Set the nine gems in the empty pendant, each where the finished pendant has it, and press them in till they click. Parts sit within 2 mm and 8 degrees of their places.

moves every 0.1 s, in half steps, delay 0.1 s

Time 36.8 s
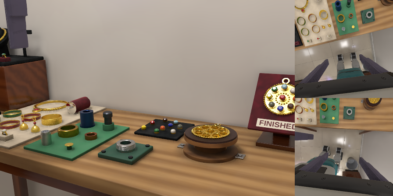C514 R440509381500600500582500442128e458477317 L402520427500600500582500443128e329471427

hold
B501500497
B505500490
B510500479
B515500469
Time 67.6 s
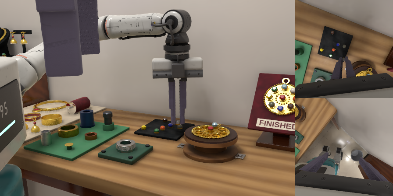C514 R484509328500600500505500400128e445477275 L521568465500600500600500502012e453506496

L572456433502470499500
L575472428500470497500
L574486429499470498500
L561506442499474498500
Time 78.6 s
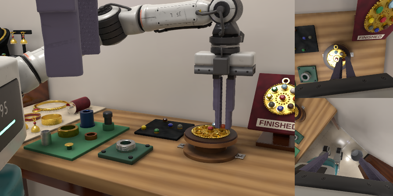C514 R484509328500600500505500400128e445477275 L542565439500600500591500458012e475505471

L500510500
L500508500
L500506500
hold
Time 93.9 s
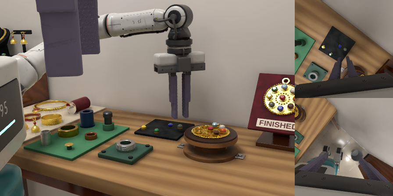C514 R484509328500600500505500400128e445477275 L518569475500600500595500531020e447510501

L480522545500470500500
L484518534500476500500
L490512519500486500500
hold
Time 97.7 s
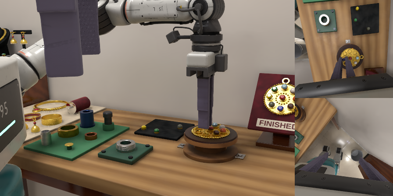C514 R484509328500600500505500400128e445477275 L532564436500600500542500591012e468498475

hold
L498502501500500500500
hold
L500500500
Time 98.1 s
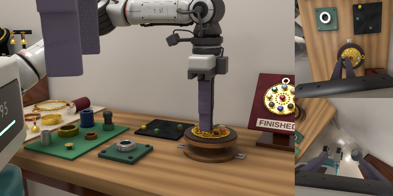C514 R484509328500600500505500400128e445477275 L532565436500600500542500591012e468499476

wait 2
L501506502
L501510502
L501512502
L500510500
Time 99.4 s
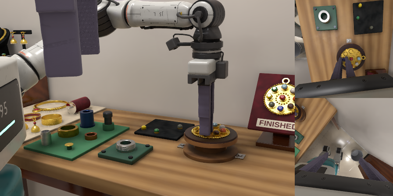C514 R484509328500600500505500400128e445477275 L532567436501600500542500591012e468500476

L500506500500500500506
hold
hold
hold
hold
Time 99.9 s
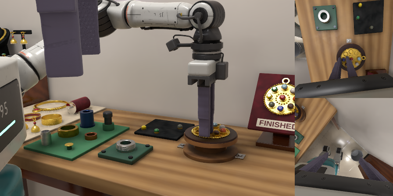C514 R484509328500600500505500400128e445477275 L532568436500600500542500591018e468500476

L500496500
L500486500
L500480500
L500484500
hold
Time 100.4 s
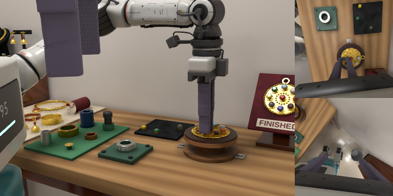C514 R484509328500600500505500400128e445477275 L532565436500600500542500591018e468499476

hold
L500500500500500500482
hold
hold
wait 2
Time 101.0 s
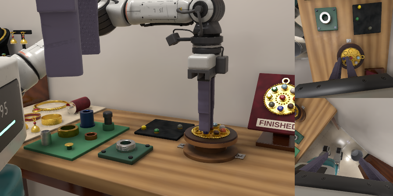C514 R484509328500600500505500400128e445477275 L532564436500600500542500591000e468499476

hold
hold
L500506500
L500510500
hold
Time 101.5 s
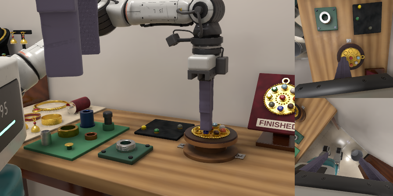C514 R484509328500600500505500400128e445477275 L532565436500600500542500591000e468499476

hold
L501514502
L500522500
L500528500
L501534502
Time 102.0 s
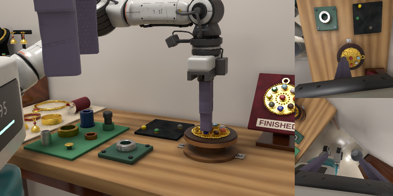C514 R484509328500600500505500400128e445477275 L532566436501600500542499591000e468499476

L501534502
hold
hold
hold
L501516502
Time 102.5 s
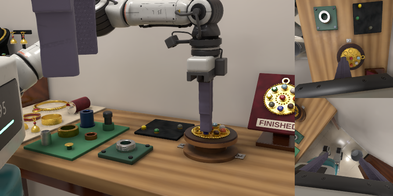C514 R484509328500600500505500400128e445477275 L532566436502600500542499591000e468499476

L500498503501500504520
L499484511500502503500
L493476523500504500500e485488510
L486482550499512498500e474494529
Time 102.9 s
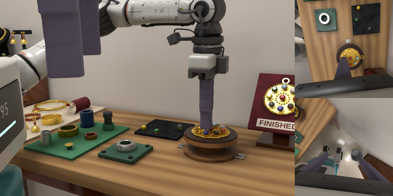C514 R484509328500600500505500400128e445477275 L531563438500600500543500590004e467498477

L484494572500518500500e470508545
L480508583500522500500e466516553
L479516585500524500500e463520553
L477522586500524500500e464524550
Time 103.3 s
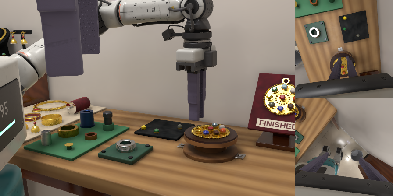C514 R484509328500600500505500400128e445477275 L527564455500600500557500582020e459501488

L480524586501524502500
L480528583501524502500
L481532580500524500500
L483530568500520500500
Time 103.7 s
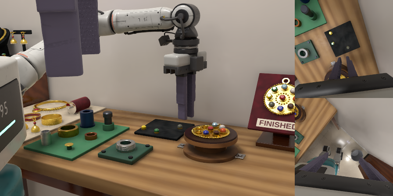C514 R484509328500600500505500400128e445477275 L523570474500600500571500570020e452508498

L488526551501516502500
L492518528
L496510511502502499500
hold
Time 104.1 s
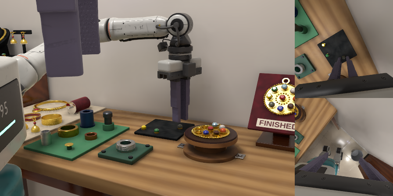C514 R484509328500600500505500400128e445477275 L521574481500600500576500565020e448511501

L500500500500500500500
hold
hold
hold
L502510499
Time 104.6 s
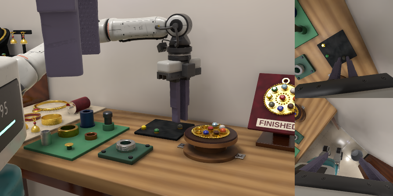C514 R484509328500600500505500400128e445477275 L521574481500600500576500565020e448511501

L502522499
L500524500
L500518500
L500510500
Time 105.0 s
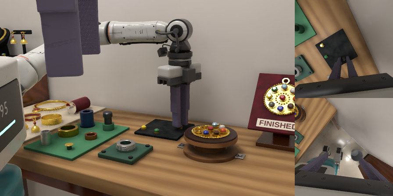C514 R484509328500600500505500400128e445477275 L521578481500600500576500565020e449513501

hold
hold
L500500500500502500480
hold
L500502500500500500500
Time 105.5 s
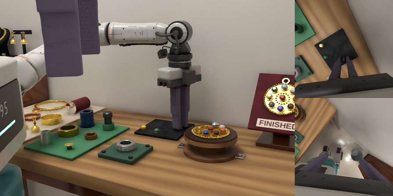C514 R484509328500600500505500400128e445477275 L521579481500600500577500564020e449513501

hold
hold
hold
hold
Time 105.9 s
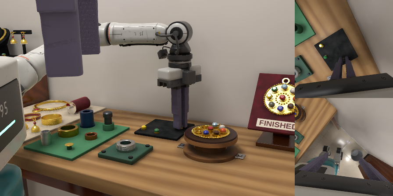C514 R484509328500600500505500400128e445477275 L521579481500600500577500564012e449513501

hold
L501484494e501486494
L503466487500502500500
L506450467500510500500
L510446446500516500500
L512450433500518500500
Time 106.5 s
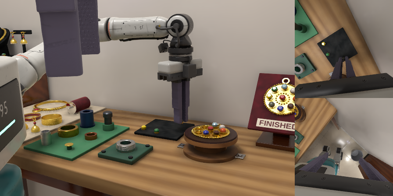C514 R484509328500600500505500400128e445477275 L522571476500600500580500561012e451508498

L515458423500518500500
L515466418500520500500
L516474415500520500500e537474454
L516486412500520500500e534476454
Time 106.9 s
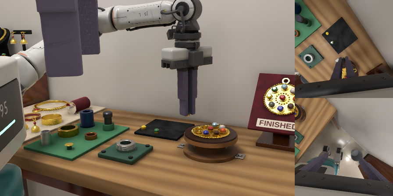C514 R484509328500600500505500400128e445477275 L525562459500600500587500548012e459502489

L516496415500518500500e534486457
L513512430498516501500e529496466
L508524452497512500500
L504518476499508498500
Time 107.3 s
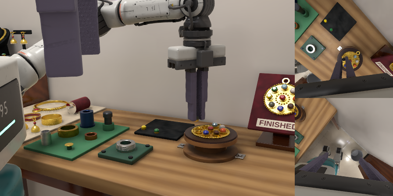C514 R484509328500600500505500400128e445477275 L528563442499600501593500537012e465501481

L502510493
hold
hold
hold
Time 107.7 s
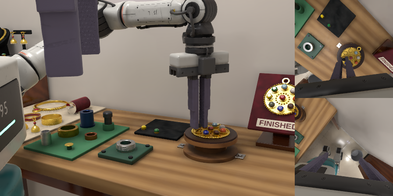C514 R484509328500600500505500400128e445477275 L528565440500600500594500534012e466501481

hold
L500500500
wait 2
L500504500
L500510500
L500512500
L500510500
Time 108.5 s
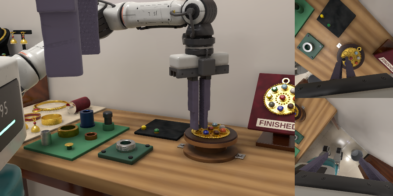C514 R484509328500600500505500400128e445477275 L528566441500600500594500534012e466502482

L500508500
L500508500
hold
hold
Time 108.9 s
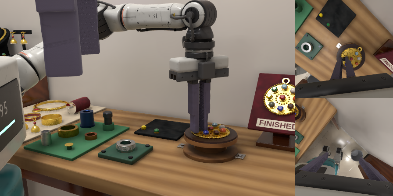C514 R484509328500600500505500400128e445477275 L528567440500600500594500535012e466502482

L500506500498500501510
L500506500498500501506
hold
hold
hold
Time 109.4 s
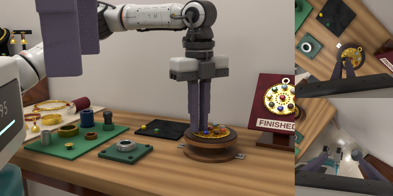C514 R484509328500600500505500400128e445477275 L528568440500600500594500535019e466502482

hold
L500496500
L500486500
L500480500
L500484500
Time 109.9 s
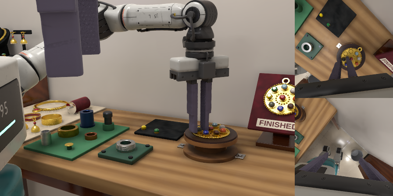C514 R484509328500600500505500400128e445477275 L528566441500600500594500535018e466502482

L500492500
hold
hold
L500500500500500500482
hold
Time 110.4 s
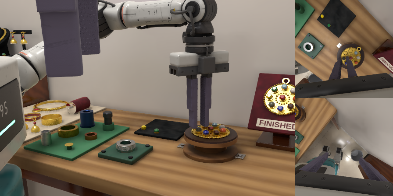C514 R484509328500600500505500400128e445477275 L528564441500600500594500535018e466501482

hold
hold
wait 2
L500502500
L500508500
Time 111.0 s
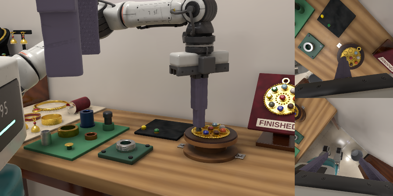C514 R484509328500600500505500400128e445477275 L528564441500600500594500535000e466501482

L500510500
hold
hold
L500514500
L500522500
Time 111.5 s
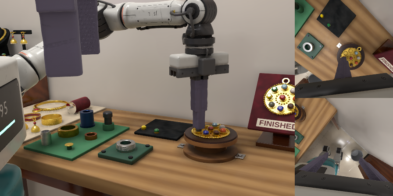C514 R484509328500600500505500400128e445477275 L528565440500600500594500535000e466502482

L500528500
L500534500
hold
hold
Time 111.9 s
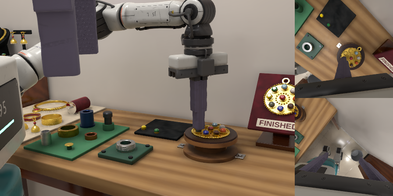C514 R484509328500600500505500400128e445477275 L528566440501600500594499535000e465502482

hold
L500514500
L500498503500500503520
L492488512501502502500
L477480526500506500500
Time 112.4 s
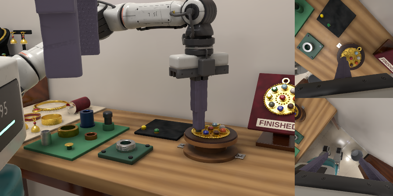C514 R485509328500600500505500400128e445477275 L528565441500600500594500534000e465502482

L460484546499512498500
L445498566500518500500e442508558
L438508576500522500500e435518563
L437512578500524503500e433528563
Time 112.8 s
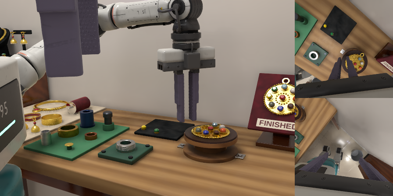C514 R484509328500600500505500400128e445477275 L518563452500600500597500524020e453504494

L437516578500524503500
L437522578501524502500
L437526575501524502500
L440528572501524502500
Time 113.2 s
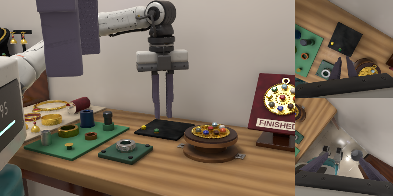C514 R484509328500600500505500400128e445477275 L505567469500600500600500506020e438514507

L450528562501520502500
L463526546500514500500
L479518525501508502500
L492510509501504502500
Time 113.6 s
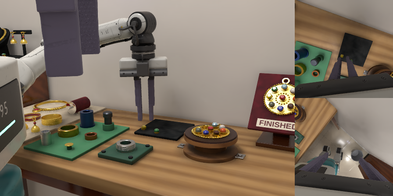C514 R484509328500600500505500400128e445477275 L495573481501600499600499493020e428523512

hold
hold
hold
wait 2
L500512500
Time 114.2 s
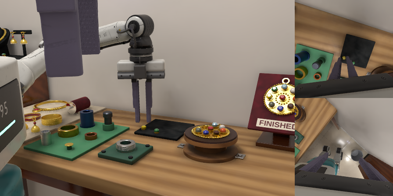C514 R484509328500600500505500400128e445477275 L494574481500600500600500491020e428523512

L502522499
L502524499
L500520500
hold
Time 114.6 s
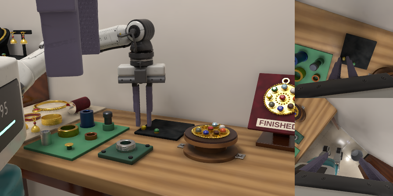C514 R484509328500600500505500400128e445477275 L494578481500600500600500491020e428524512

hold
L500500500
L500500500500500500480
hold
L500502500
hold
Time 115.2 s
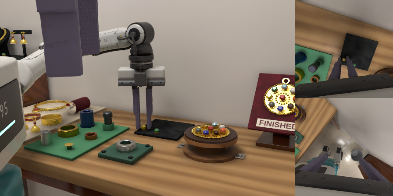C514 R484509328500600500505500400128e445477275 L494579481500600500600500492020e427525512

hold
hold
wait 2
L506482495
L513462487500504500500e518472490
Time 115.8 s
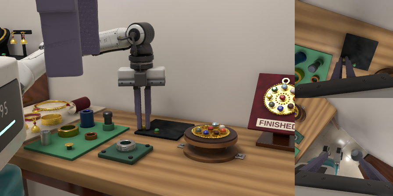C514 R484509328500600500505500400128e445477275 L495578481500600500600500492012e428524512

L532448469500510500500e536452481
L547446454500516500500
L560452441500518500500
L566460433500518500500
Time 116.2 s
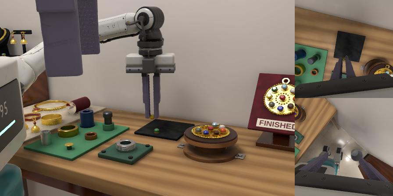C514 R484509328500600500505500400128e445477275 L504566472499600500598501481012e439513506

L570468427499520498500
L571476426499520498500
L571486429499520498500e570468437
L570496430499518498500
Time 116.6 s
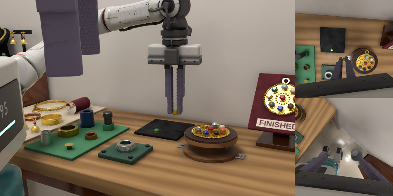C514 R484509328500600500505500400128e445477275 L520561456499600500594501467012e456504493

L558512442500516497500
L541524459500512497500
L522520479499508498500
L506510492
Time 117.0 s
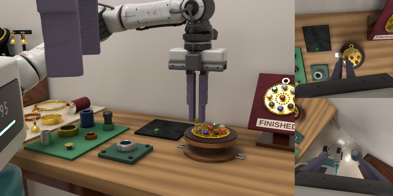C514 R484509328500600500505500400128e445477275 L529564447499600500591501458012e465504484

hold
hold
hold
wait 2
L500506503
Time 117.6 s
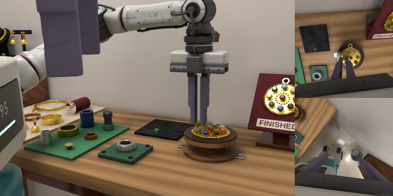C514 R484509328500600500505500400128e445477275 L529565446500600500591500458012e465504485

L500512503
L500512500
L500510500
L500510500
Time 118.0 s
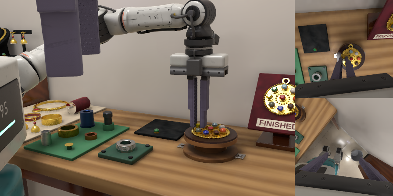C514 R484509328500600500505500400128e445477275 L529567447500600500591500458012e465505485

L500508500
L500506500
hold
hold
L500506500500500500510
L500506500500500500506
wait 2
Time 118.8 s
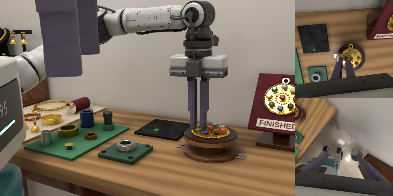C514 R484509328500600500505500400128e445477275 L529567447500600500591500458018e465506486

hold
hold
L501496502
L501486502
L500482500
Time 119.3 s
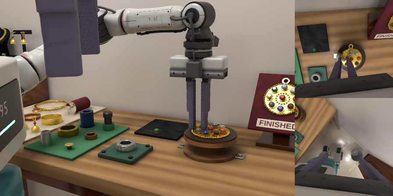C514 R484509328500600500505500400128e445477275 L529567447500600500591500458018e465505485

L499486498
L500492500
hold
hold
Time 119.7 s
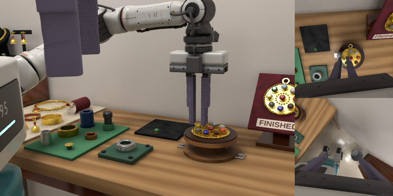C514 R484509328500600500505500400128e445477275 L529565447500600500591500458018e465505485

L500500500500500500482
hold
hold
hold
hold
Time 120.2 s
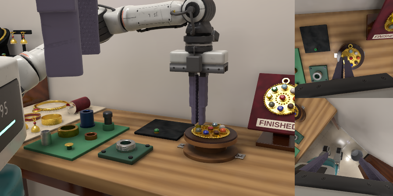C514 R484509328500600500505500400128e445477275 L529565447500600500591500458000e465505485

hold
hold
L500504500
L500510500
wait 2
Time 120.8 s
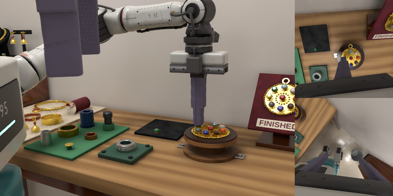C514 R484509328500600500505500400128e445477275 L529565447500600500591500458000e465505485

hold
L500514500
L500522500
L500530500501500502500
L498534501
